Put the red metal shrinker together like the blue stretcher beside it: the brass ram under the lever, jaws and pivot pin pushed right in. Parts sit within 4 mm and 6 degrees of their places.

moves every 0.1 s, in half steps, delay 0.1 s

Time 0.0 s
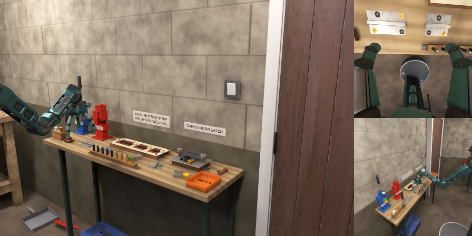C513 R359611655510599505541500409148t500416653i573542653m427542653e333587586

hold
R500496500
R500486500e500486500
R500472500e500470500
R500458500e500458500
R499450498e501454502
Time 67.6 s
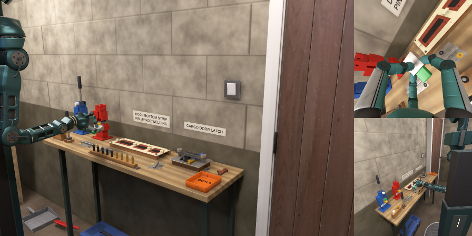C513 R380611666556550567477586455026t500494643i524514652m474515652e307593564

R502494504501500497500
hold
hold
R500498500
hold
hold
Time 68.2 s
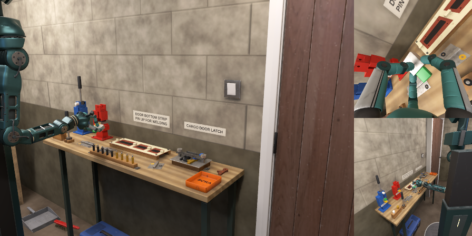C513 R380611667556549567478587455026t500494643i524514652m474515652e308593565

R499498498
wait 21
R499498503
R497498508501498502500
R493496514499500503500
R492496517
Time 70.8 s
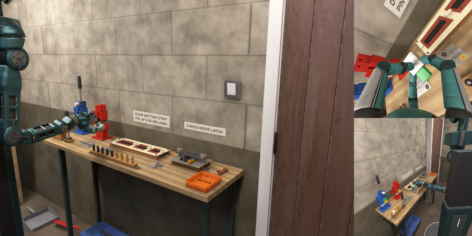C513 R380611668555549567478587455026t500494643i524514652m474515652e308593566

R489494520498502501500
R487496521496502502500
R485496524495500504500
R485496526495500504500
R484494529495500504500
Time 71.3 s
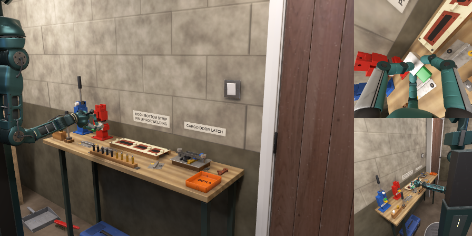C513 R377610673554552566476585453026t500494643i524514652m474515652e312594569

R483496530
R481496530496502502500
R483496530495502502500
R483496530495500504500
R483494530495500504500
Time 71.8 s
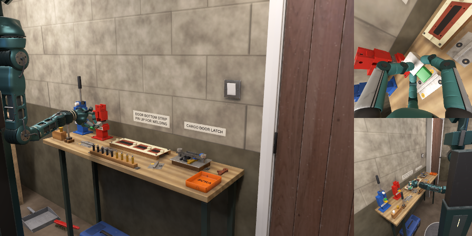C513 R373609681554556563473582450026t500494643i524514652m474515652e315594575

R483494530497500503500
R483494530497500503500
R483496530497502503500
R481494530495502504500
R483494531
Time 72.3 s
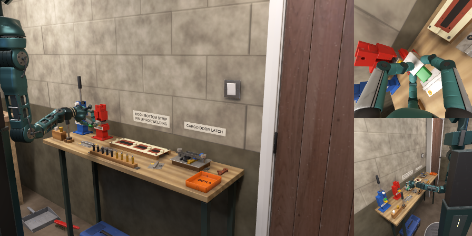C513 R368609689552560560470580448025t500494643i524514652m474515652e317594582

R483494531497500503500
R483494530497500503500
R483494530495500504500
R483494530495500504500
R483494530497500503500
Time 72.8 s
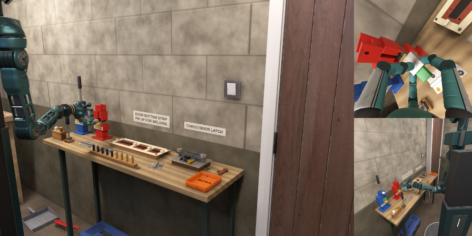C513 R364608698550564558467576445025t500494643i524514652m474515652e318593591

R484496529497500503500
R486496524
R490496517498500501500
R492496508498500501500
R497496503
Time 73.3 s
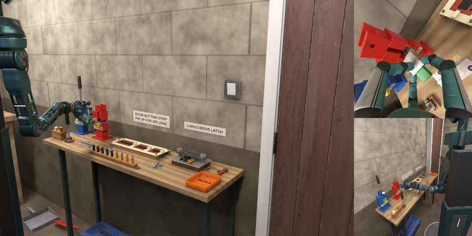C513 R361607704549566556465574443025t500494643i524514652m474515652e318592597

hold
hold
hold
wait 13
R502496504499502503500
R504496509500502504500
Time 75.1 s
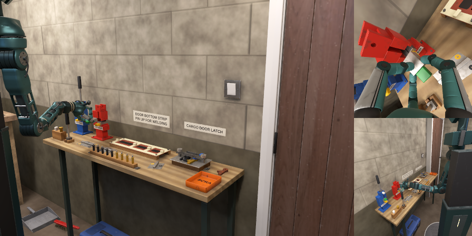C513 R360607704549567556465574443025t500494643i524514652m474515652e319592597

R508498514
R510504513
R510504513
R509506509
R508506508
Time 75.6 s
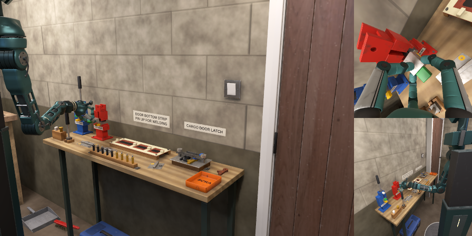C513 R363608708548568556463573443025t500494643i524514652m474515652e320591601

R505506506
R505504506500500500500
R506504508498500501500
R509500509495502504500
R509494511492500506500
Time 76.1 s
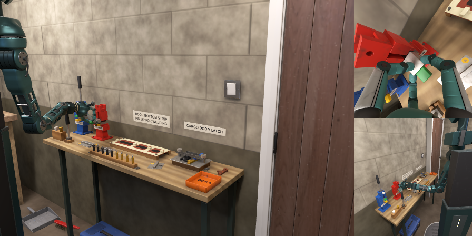C513 R365610710548569555462572442025t500494643i524514652m474515652e320590604

R510492513
R513492514498500501500
R513494514
R514494516
hold
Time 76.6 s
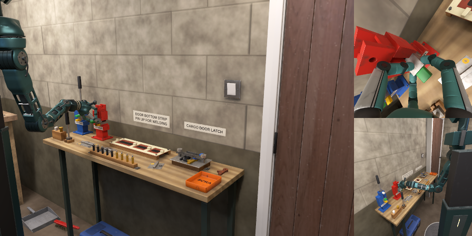C513 R366609712546572552460569440026t500494643i524514652m474515652e322589607

hold
hold
R505496506
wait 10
R503496501
R500496500t500499500i469482481m532481481
R500496500t500493503i477486487m525486487
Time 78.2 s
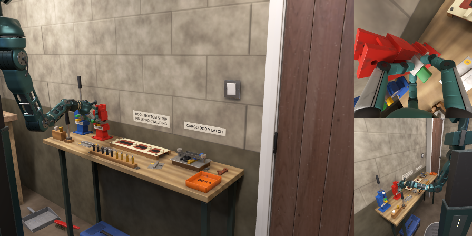C513 R367609712546572552460569440025t500495643i524514652m474515652e322589607

Rt500481507i493496496m509495496
Rt500473509i504503500m497502500
Rt500474507i506503500m496502500
Rt500474507i506503500m496503500
Rt500472507
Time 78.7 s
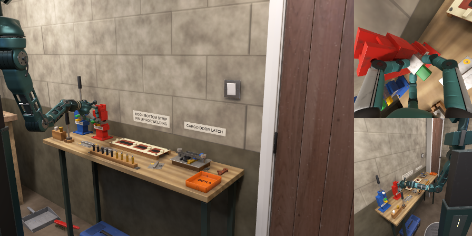C513 R366609711546571552461570440040t500481647i529517652m471517652e321589607

Rt500471507i501501500m499501500
R507496510t500469507
R505496506t500467507i499499500
R502494504t500483507i498499500m502499500
R496494495t500495504i496498500m504498500
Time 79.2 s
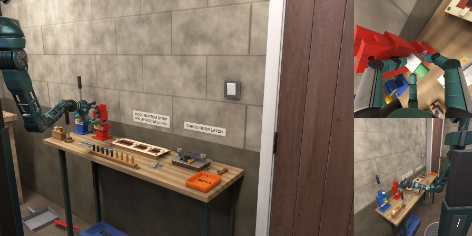C513 R365609710546572552461569440048t500474650i531518652m469518652e321590605

R490500487503500501500t500499502
R484508479508500499500t500503501i496498500m504498500
R478512470513502494500t500505500i496498500m504498500
R476512467518502492500t500505500m504498500
R476516467522502490500t500505500i496498500m504498500
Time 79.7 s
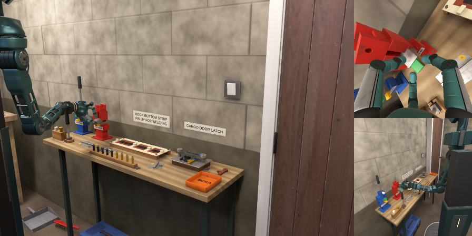C513 R361610706549566557462575445039t500475652i525515652m475515652e318592596

R478518470522500490500t500505500i497498500m504498500
R480518476522500490500t500505500i496498500m504498500
R486512482516500493500t500505500i496498500m504498500
R490508487511500495500t500505500m504498500
Rt500505500i496498500m504498500
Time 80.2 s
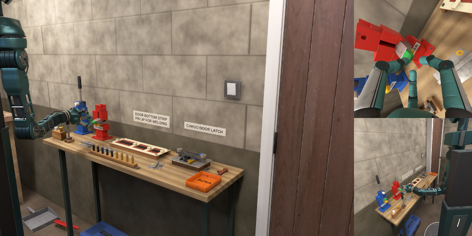C513 R357613699553552567468586459026t500483652i520512652m480511652e317594587

Rt500505500i496498500m504498500
R501500502t500505500m504498500
R502500504t500505500i496498500m504498500
R501500502502500499500t500505500i496498500m504498500
Rt500505500i496498500m504498500
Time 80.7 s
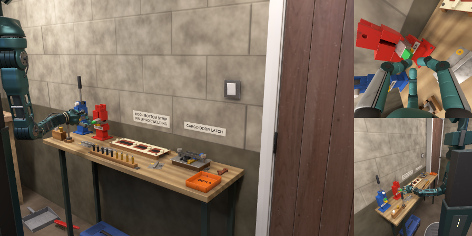C513 R356613699554550568469586461012t500491653i515509652m486508652e317594587

Rt500504500i496498500m504498500
Ri496498500m504498500
Ri496498500m504497500
R503504503i496498500m505497500
R507508506i496497500m505497500
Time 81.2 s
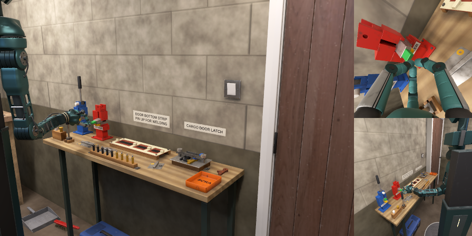C513 R356614699554550568469587461002t500495653i510506653m490506653e317594587

R509510511i495497499m506497499
R510510513i495497499
R510502513t500504498i495497498m506496497
R510496513t500506498i495497497m507496496
R511490515t500504498
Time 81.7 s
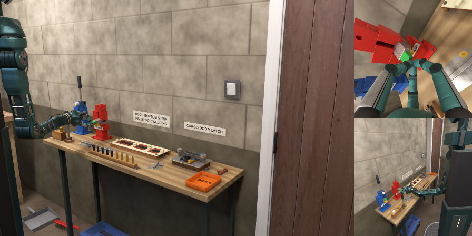C513 R358615702554550568469587461000t500495653i508505654m492505654e317594590

R515486519
R519486522
R519490522m507496496
R519494522t500501499
R519496522t500510494i484491489m518490488
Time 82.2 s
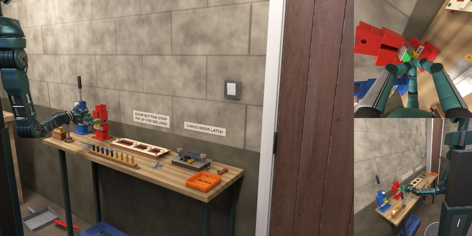C513 R361613705554550568469587461000t500497652i509505653m492505654e318593594

R519496522t500518487i473485479m528484477
R519498522t500520485i472484476m530483474
R518500520t500514490i479488484m522487482
R514500518t500521485i471483475m530482473
R512500512t500522485i470483474m532482472
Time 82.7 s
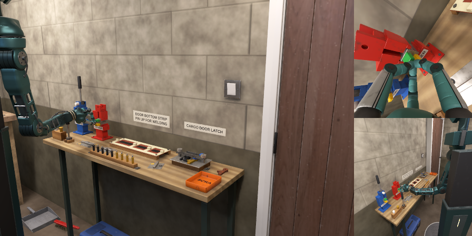C513 R363613708554550568469587461000t500497650i507504652m493504652e319592597

hold
hold
Rt500523485
Rm532481472
Ri469482474m533481472
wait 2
R509500509t500519487i473484477m529483475
R503500503t500503496i488493490m513493489
R491500489t500485501i508505499m492505498
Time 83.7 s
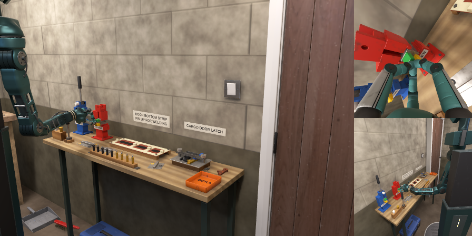C513 R363613708554550568469587461000t500497650i507504652m493504653e319592597

R477498473497500499500t500483502i516509501m484509500
R457500451493498499500t500481503
R442500438489498500500t500488502
R427500434486496502500
R418500438483496501500
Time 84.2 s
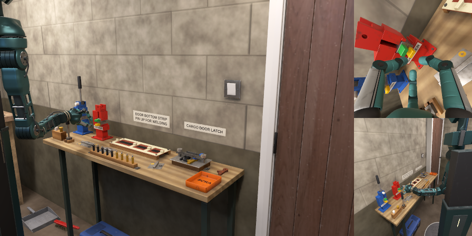C513 R353613698553554566469584456034t500475652i522513652m478513652e316594584

R412502445479496503500
R409500453476498506500
R404498466473498508500
R400498477470498511500
R404498495469498514500
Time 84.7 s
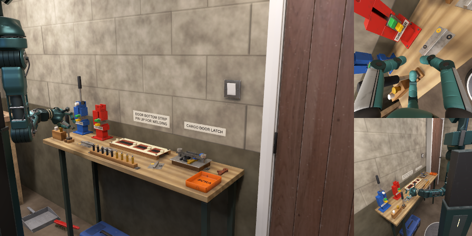C513 R330613685549568555468572439036t500474653i523513653m477513653e315594581

R411498511465498515500
R423498528466500517500
R435498540467500519500
R451496552468500521500
R465496564468500521500
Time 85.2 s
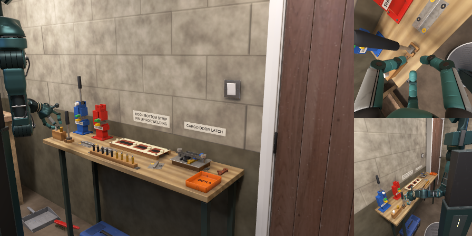C513 R309614690537587532459546421036t500474653i523513653m477513653e306590603

R481496574468500521500
R492498580470500522500
R502498578474500520500
R509500568478500519500
R509498551484500514500
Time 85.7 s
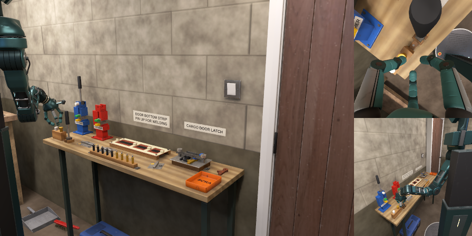C513 R305613708520598507453515413036t500474653i523513653m477513653e303576630

R508498532491500509500
R504498514
R502500504
R500500500
hold
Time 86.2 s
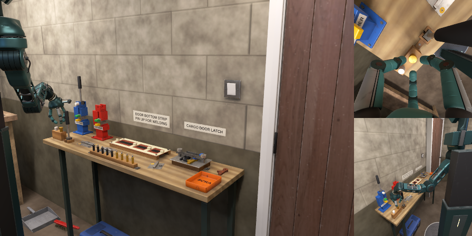C513 R306613714514599500453507412036t500474653i523513653m477513653e304571635

hold
R500506500
R500514500
R500524500
R501532502501500502500
R501534502
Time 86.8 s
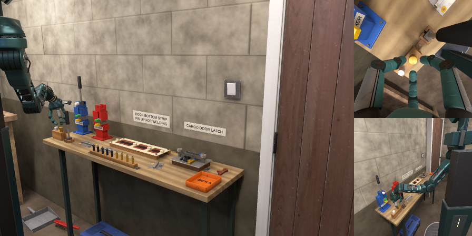C513 R306617714514599501453507412036t500474653i523513653m477513653e304572635

R500532500
R500524500
R500518500
R500508500
hold
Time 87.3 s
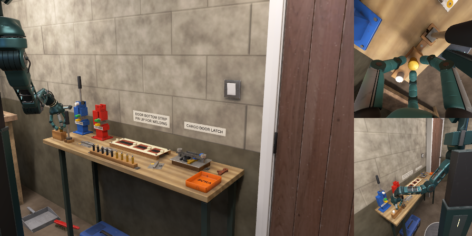C513 R306624715513599501453507412036t500474653i523513653m477513653e304572634

hold
Rt500503500i497499500m503498500
Rt500506500i496497500m505497500
hold
Rt500506500i495497500m505497500
Rt500505500i495497500m505497500
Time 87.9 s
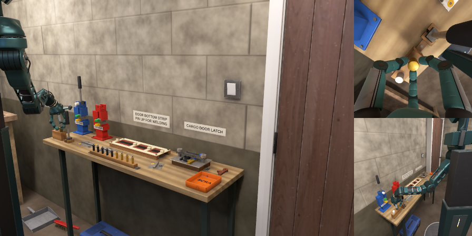C513 R306624715513599501453507412026t500480653i519511653m481511653e304572634

Rt500505500m505497500
Rt500506497i493496496m507496496
Rt500515492i481489488m519489488
Rt500524486i470483479m530483478
Rt500526484i469482477m531482476
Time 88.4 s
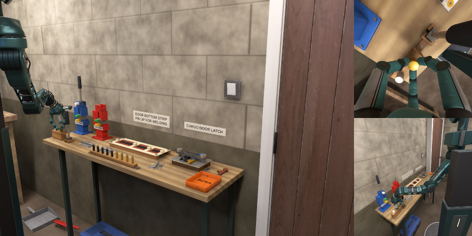C513 R306624715513599501453507412020t500483652i517510652m484509652e304572634

Rt500525485
hold
hold
Rm530483477
hold
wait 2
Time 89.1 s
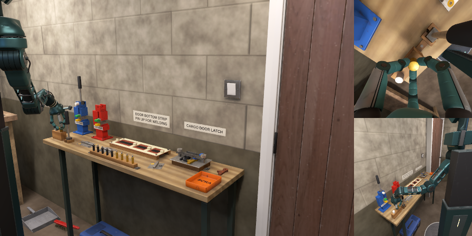C513 R306624715513599501453507412019t500484652i517510652m485509652e304572634

R500490500
R500482500
R500468500
R499456503
R503442512500504500500
R509430520499508498500
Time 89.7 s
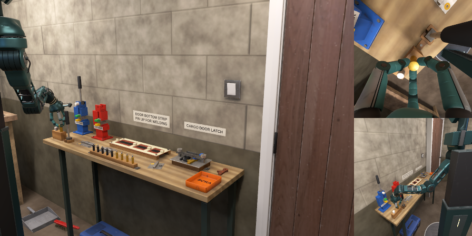C513 R306617715513599501453507412019t500484652i517510652m485509652e304571636

R523420527499512498500
R535416530497514499500
R552416527498516501500
R564416522500516500500
R576420514500516500500
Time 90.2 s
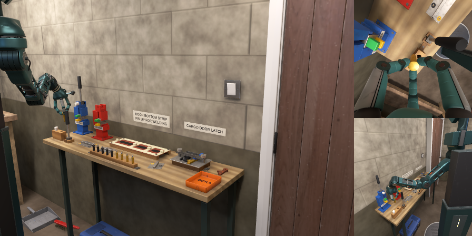C513 R315596722514599498442507418019t500484652i517510652m485509652e307559647

R581422510499514498500
R585428504499514498500
R589434502500512500500
R591440499500512500500
R595444497500514500500t500524486i469482477m530484478
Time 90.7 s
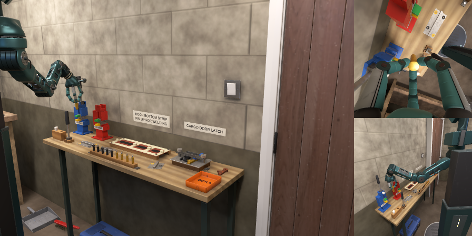C513 R337577724514599496433507426019t500484652i517510652m485509652e318549654

R598450494500514500500
R602458492502514499500
R601472490502514499500m531484478
R596486490502514499500
R577500492500512500500
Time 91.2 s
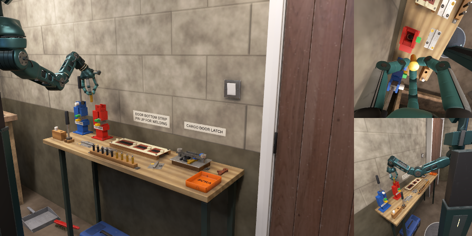C513 R363567722513599495424507436019t500484652i517510652m485509652e332542656

R554512493500510500500m531484478
R529514496m531484478
R512512497m531484478
Rm531484478
R500502500m531484478
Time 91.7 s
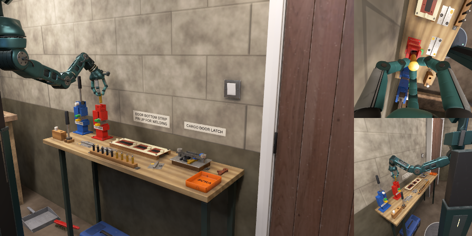C513 R373570721513599495420507440019t500484652i517510652m485509652e336541655

Rm531484478
Rm531484478
Rm531484478
Rm531484478
Rm531484478
Ri468482476m531484478
R499500498m531484478
R499504498502500504500m531484478
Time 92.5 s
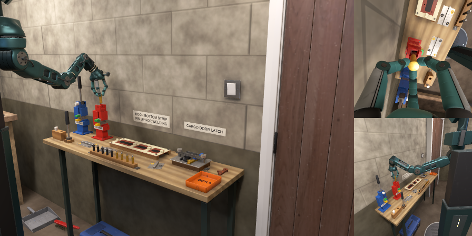C513 R373570721513599495420507440019t500484652i517510652m485509652e336541655

R499512498502500505500m531484478
R502526499m531484478
R500538500502500504500m531484478
R500542500m531484478
R500538500m531485478
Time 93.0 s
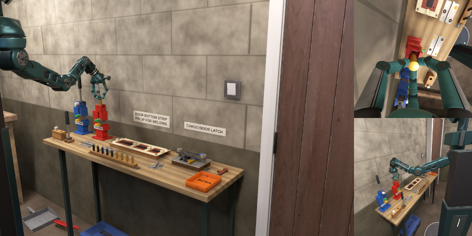C513 R373578721509600496420505440019t500484652i517510652m485509652e337545653

R499532498m531485478
R500522500m531485478
R500512500m531485478
R500506500m531485478
R499502498i468482476m531485478
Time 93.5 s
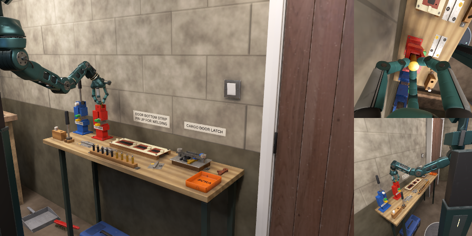C513 R373583721509600496420505440019t500484652i517510652m485509652e337547652

Ri468482476m531485478
Ri468482476m531485478
Ri468482476m531485478
Ri468482476m531485478
Ri468482476m531485478
Ri468482476m531485478
Ri468482476m531485478
R500500500t500518490i475486484m524488485
Rt500506497i491495496m509496496
Rt500499500i501500500m499500500
Rt500499500
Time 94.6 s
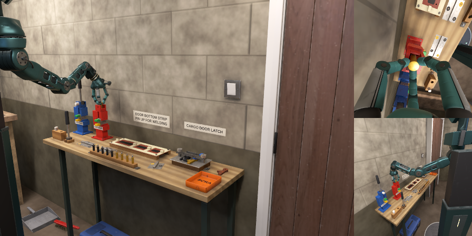C513 R373584721509600496420505440020t500483652i517510652m484509652e337548652

Rt500499500i501501500m499501500
Rt500498500i501501500m499501500
Rt500493500i505503500m495503500
Rt500493500m495503500
hold
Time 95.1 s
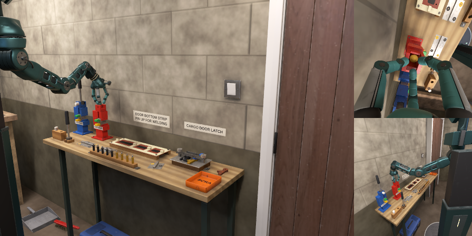C513 R373583721509600496420505440029t500477652i521512652m481511652e337547652

hold
hold
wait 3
R499502498
hold
hold
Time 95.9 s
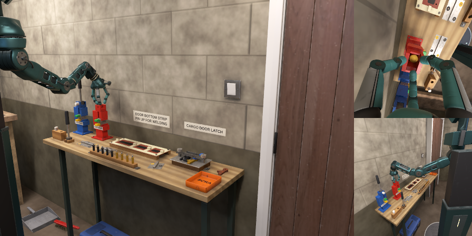C513 R373584721509600496420505440035t500474652i523513652m478513652e337548652

hold
R497492499
R493486499
R475480494504502500500
R456480485507504501500
R429486473512506501500
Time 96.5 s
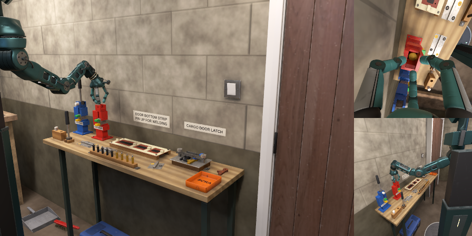C513 R370581720509600498420506441035t500474652i523513652m478513652e334551651

R408494465513506501500
R397506456515506500500
R394514453514504498500
R393522451514504496500
R396526452513504494500
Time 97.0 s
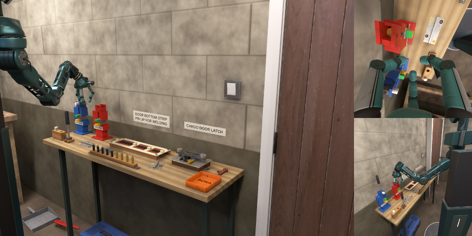C513 R345581710510599511417515446035t500474652i523513652m478513652e319568640

R404526457511504495500
R416522463509504496500
R438516475506502495500
R460510485505500496500
R482504493
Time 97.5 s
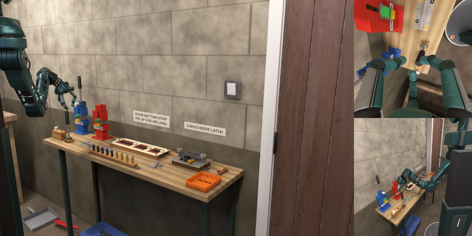C513 R324587701516597520417524450035t500474652i523513652m478513652e308577630

R495502498
R500502500
hold
hold
hold
R500504500
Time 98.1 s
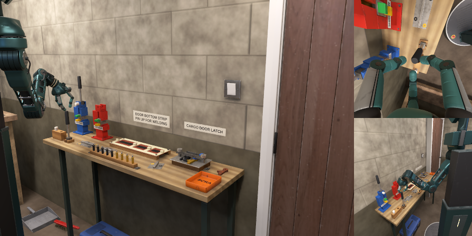C513 R322587701516597521417524450035t500474652i523513652m478513652e307577629

R502512499
R502522499
R503530501
R503532501
R500530500
